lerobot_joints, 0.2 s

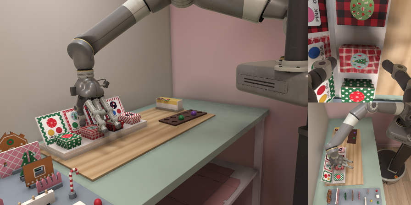R joints -45 64 27 64 -47 68 -156, 424 602 84, 0 1 -100, -86 -51 -1, 89, tips 0 -57 176, 30 121 161, 0 55 178, -30 122 159. Torso joints 794. Base. Camera -497 637 371, 93 -29 -24, -31 -95 -5
{"j1.pos": -44.8, "j2.pos": 63.7, "j3.pos": 26.7, "j4.pos": 64.3, "j5.pos": -46.8, "j6.pos": 67.6, "j7.pos": -156.1, "grip.pos": 59, "thumb_x.pos": 0.0, "thumb_y.pos": -57.3, "thumb_z.pos": 176.1, "index_x.pos": 30.3, "index_y.pos": 120.6, "index_z.pos": 160.6, "middle_x.pos": 0.0, "middle_y.pos": 55.3, "middle_z.pos": 178.3, "ring_x.pos": -30.3, "ring_y.pos": 122.4, "ring_z.pos": 158.9, "t1.pos": 794.3, "forward.pos": 0.0, "left.pos": 0.0, "turn_left.pos": 0.0}

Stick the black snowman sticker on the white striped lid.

{"j1.pos": -44.8, "j2.pos": 62.4, "j3.pos": 26.9, "j4.pos": 64.3, "j5.pos": -46.8, "j6.pos": 69.1, "j7.pos": -156.9, "grip.pos": 59, "thumb_x.pos": 0.0, "thumb_y.pos": -58.4, "thumb_z.pos": 176.1, "index_x.pos": 30.3, "index_y.pos": 123.6, "index_z.pos": 157.6, "middle_x.pos": 0.0, "middle_y.pos": 54.9, "middle_z.pos": 178.3, "ring_x.pos": -30.3, "ring_y.pos": 124.8, "ring_z.pos": 157.3, "t1.pos": 794.3, "forward.pos": 0.0, "left.pos": 0.0, "turn_left.pos": 0.0}
